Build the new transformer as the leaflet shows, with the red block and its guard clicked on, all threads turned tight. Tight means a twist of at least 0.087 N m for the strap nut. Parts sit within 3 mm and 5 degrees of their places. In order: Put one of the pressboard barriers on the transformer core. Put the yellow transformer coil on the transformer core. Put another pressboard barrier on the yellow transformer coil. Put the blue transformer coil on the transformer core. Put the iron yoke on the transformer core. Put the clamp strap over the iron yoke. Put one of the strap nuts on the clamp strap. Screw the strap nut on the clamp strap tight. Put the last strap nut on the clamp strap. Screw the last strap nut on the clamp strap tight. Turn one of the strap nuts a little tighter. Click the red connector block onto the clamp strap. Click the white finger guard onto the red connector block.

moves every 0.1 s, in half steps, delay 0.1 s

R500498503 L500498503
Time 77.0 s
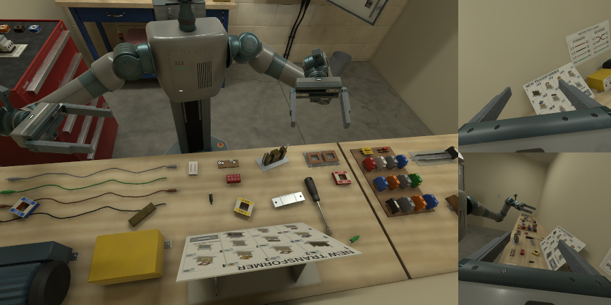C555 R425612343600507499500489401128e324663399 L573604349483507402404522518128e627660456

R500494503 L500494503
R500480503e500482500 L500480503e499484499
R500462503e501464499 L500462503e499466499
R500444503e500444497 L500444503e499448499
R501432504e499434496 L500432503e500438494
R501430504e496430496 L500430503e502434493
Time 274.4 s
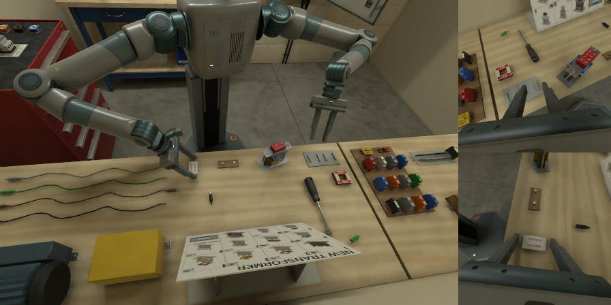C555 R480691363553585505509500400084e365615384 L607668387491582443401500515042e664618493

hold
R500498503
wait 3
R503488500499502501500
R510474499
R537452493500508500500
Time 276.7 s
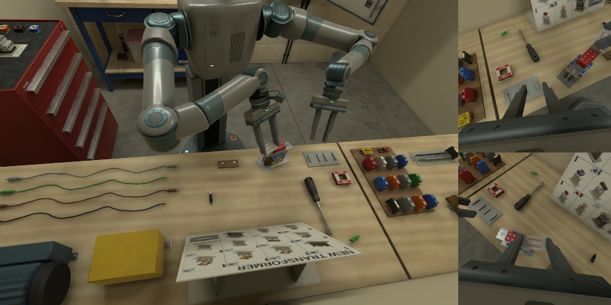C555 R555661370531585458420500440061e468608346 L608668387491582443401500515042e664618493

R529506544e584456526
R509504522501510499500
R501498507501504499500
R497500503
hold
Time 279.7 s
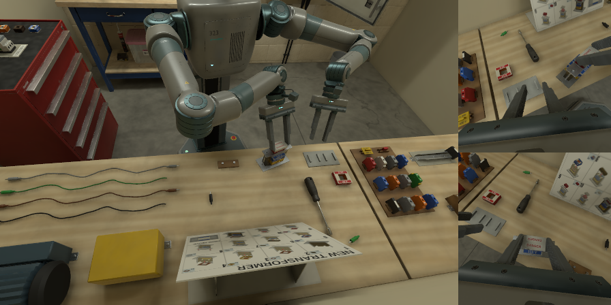C555 R565666375524584452410500456061e487602351 L607668388491582443401500515042e664618493

R500530497
R500532497
R500532497
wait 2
R500524497
R499516499
R499508501
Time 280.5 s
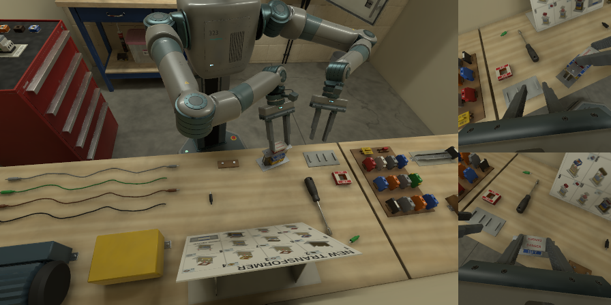C555 R565666375524584451410500456061e487603351 L607668388491582443401500515042e664618493

R499500501
R499496501
R499494501
hold
hold
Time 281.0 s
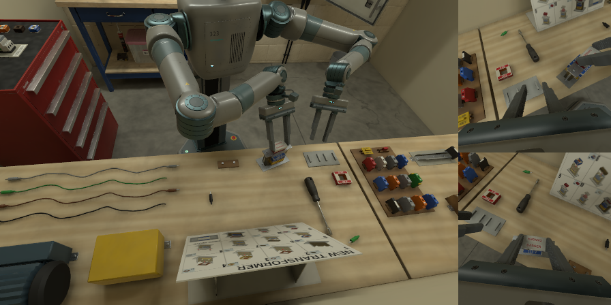C555 R565666375523584452410500456061e487602351 L608668387491582443401500515042e664618493

R497498503500500500500
hold
hold
hold
R499498501500500500500
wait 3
R496498501500500500513
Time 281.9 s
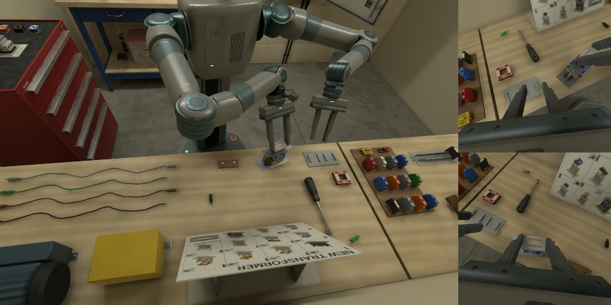C555 R565666375523584452410500456061e487602351 L607668387491582443401500515042e664618493

hold
R496498501
R496490504
R495474510501502501500
R488448528e514444506
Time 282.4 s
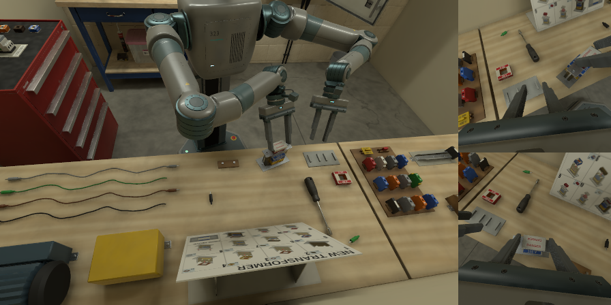C555 R565666375523584452410500456074e487602351 L608668387491582443401500515042e664618493

R475424553e521388514
R460412581500500500500e526360522
R448414606e538350538
R446432607e541380541
R453454590e537406540
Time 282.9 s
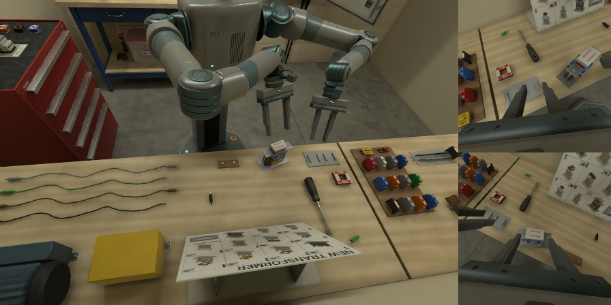C555 R560652386523585452410500457074e491583354 L607668387491582443401500515042e664618493

R467476558e524440529
R480488532e513466518
hold
hold
hold
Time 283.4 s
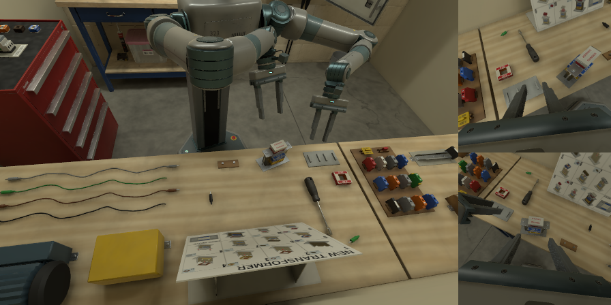C555 R554646398523585452410500457074e496569360 L607668387491582443401500515042e664618493

hold
hold
hold
R496500501
hold
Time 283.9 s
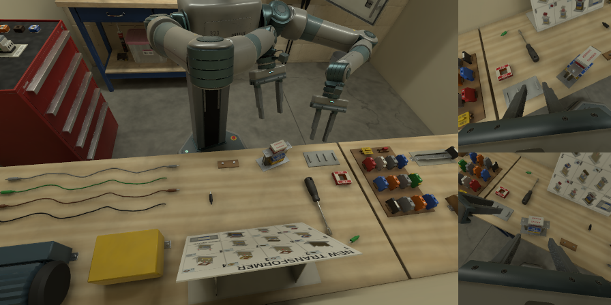C555 R554646398523585452410500457074e496569360 L607668387491582443401500515042e664618493

hold
hold
hold
hold
hold
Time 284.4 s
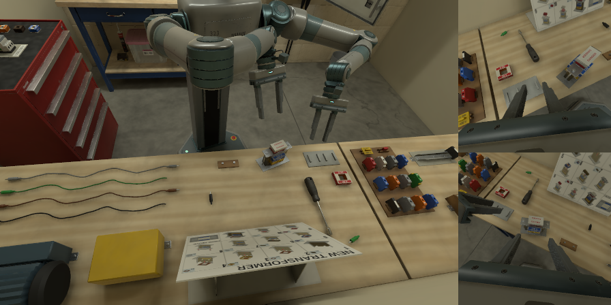C555 R554646398523585452410500457074e496569360 L607668387491582443401500515042e664618493

done
